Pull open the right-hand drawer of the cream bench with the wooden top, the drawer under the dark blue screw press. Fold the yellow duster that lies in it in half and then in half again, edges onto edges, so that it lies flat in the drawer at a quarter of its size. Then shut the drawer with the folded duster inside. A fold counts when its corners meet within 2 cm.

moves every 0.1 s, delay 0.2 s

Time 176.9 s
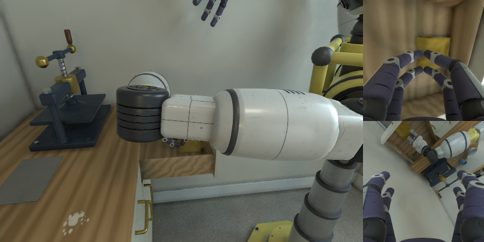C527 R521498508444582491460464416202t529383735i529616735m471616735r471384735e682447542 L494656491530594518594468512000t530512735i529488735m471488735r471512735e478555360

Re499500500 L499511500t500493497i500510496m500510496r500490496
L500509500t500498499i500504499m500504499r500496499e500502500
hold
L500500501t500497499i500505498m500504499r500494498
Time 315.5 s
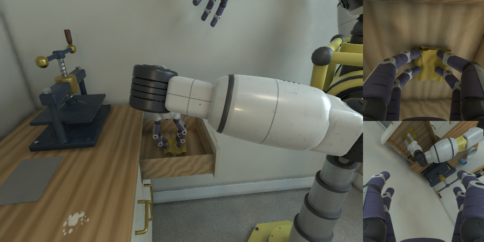C527 R522498508444582491460464416202t529383735i529616735m471616735r471384735e682447542 L480662497505600498599495513047t529552734i529480735m471478735r471552735e481547386

Li500503500
hold
Li500502500
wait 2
Lt500508501r500505501
hold
Lr500505500
Lt500505500r500504500
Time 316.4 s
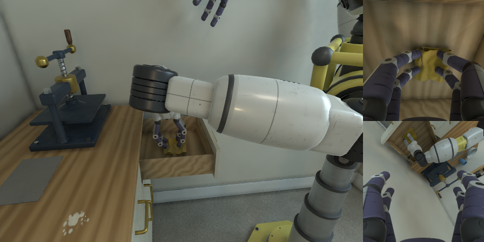C527 R522498508444582491460464416202t529383735i529616735m471616735r471384735e682447542 L480662497505600498599495513049t529556735i529481735m471478735r471554735e482547386

Lt500505499r500504500
Lt500505499r500504500
Lr500504500
hold
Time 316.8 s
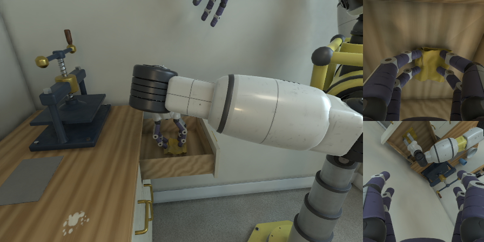C527 R522498508444582491460464416202t529383735i529616735m471616735r471384735e682447542 L480662497505600498599495513056t529563735i529481735m471478735r471559735e482547386

Lr500503499
Lr500503499
hold
hold
L500499500
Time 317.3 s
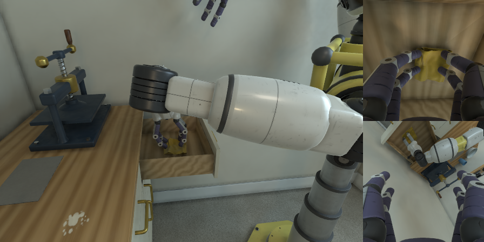C527 R522498508444582491460464416202t529383735i529616735m471616735r471384735e682447542 L480662497505600498599495513058t529565734i529481735m471478735r471564734e482547386

L500498500
L500496500
L500495500
L500492500
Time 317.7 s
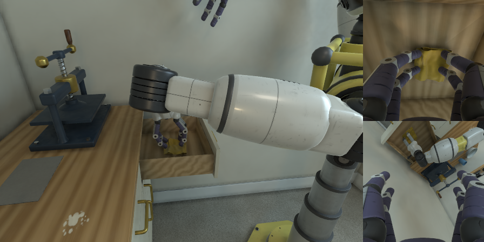C527 R522498508444582491460464416202t529383735i529616735m471616735r471384735e682447542 L480661497505600498599495513058t529565734i529482735m471477735r471564734e481546385

L500490500
L500489500
L500491500
L500494500
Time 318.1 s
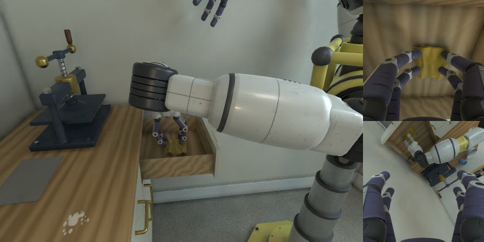C527 R522498508444582491460464416202t529383735i529616735m471616735r471384735e682447542 L480657497505600498599495513058t529565734i529482735m471477735r471564734e482545385

hold
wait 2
Lt500493500r500495500
hold
Lt500493500
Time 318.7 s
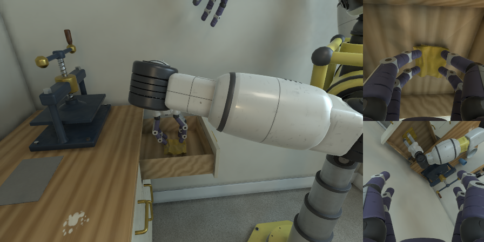C527 R522498508444582491460464416202t529383735i529616735m471616735r471384735e682447542 L480656497505600498599495513056t529564734i529482735m471477735r471564734e482544385

Lt500494500r500496500
Lt500494500r500496500
Lt500495500r500496500
Lt500495500r500496500
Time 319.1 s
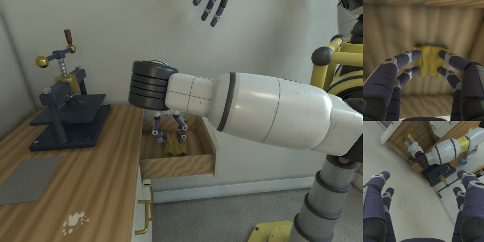C527 R522498508444582491460464416202t529383735i529616735m471616735r471384735e682447542 L480656497505600498599495513048t529555734i529482735m471477735r471559734e482544385

Lr500496500
Lr500496500
Lr500496500
Lr500496500
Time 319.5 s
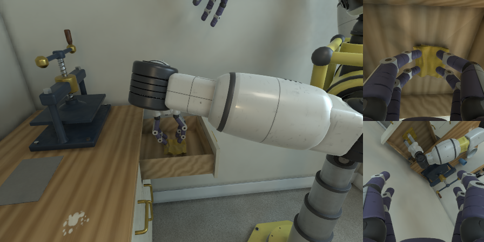C527 R522498508444582491460464416202t529383735i529616735m471616735r471384735e682447542 L480656497505600498599495513043t529550734i529482735m471477735r471554734e482544385

hold
Lt500496500i500502500m500498499r500498500
Lt500497501
Lt500497501i500502500r500499500
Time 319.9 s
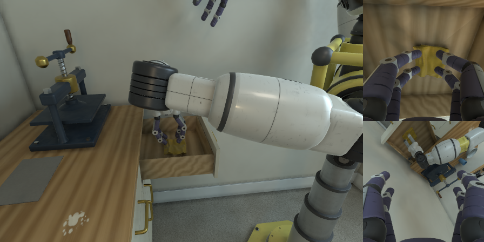C527 R522498508444582491460464416202t529383735i529616735m471616735r471384735e682447542 L480656497505600498599495513042t529550734i529482735m471477735r471550734e482544385

Lt500496501i500502500m500498499
Lt500495500i500502500m500498499
Lt500495500i500502500m500497500
Lt500495500i500503500m500496500
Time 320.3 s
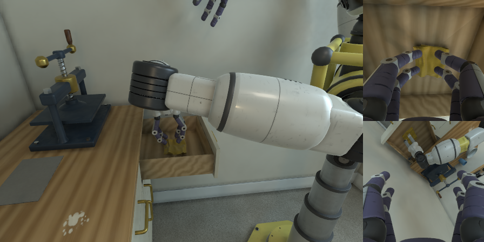C527 R522498508444582491460464416202t529383735i529616735m471616735r471384735e682447542 L480656497505600498599495513035t529544736i529484735m471475733r471550734e482544385

Lt500495500m500496501
Lt500495500m500496501
Lt500494499m500496500
Lt500494499m500497500
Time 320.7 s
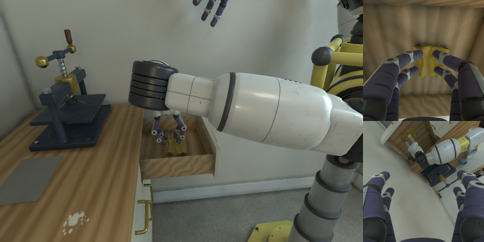C527 R522498508444582491460464416202t529383735i529616735m471616735r471384735e682447542 L480656497505600498599495513025t529538735i529487735m471471734r471550734e482544385

Lm500497500
Lm500496501
L500500500500501500500m500496501
L500500502499504500500m500496500
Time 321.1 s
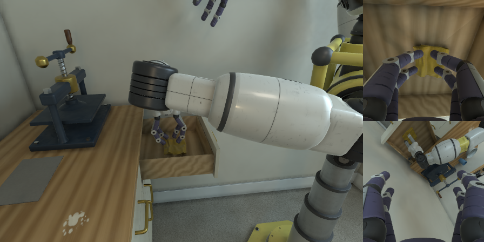C527 R522498508444582491460464416202t529383735i529616735m471616735r471384735e682447542 L480656497505600498599495513019t529531734i529487735m471467734r471550734e482544385

L500500504499507500500m500497500
L500500506498510500500m500497500
L499500506498511500500
L499500507498511500500
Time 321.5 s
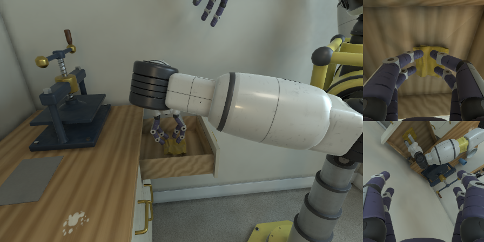C527 R522498508444582491460464416202t529383735i529616735m471616735r471384735e682447542 L480656499505600496600495503019t529531734i529487735m471463734r471550734e482545387

L499501507498511501500
L500500507498512501500
L500500507498511501500
L499499506498510500500
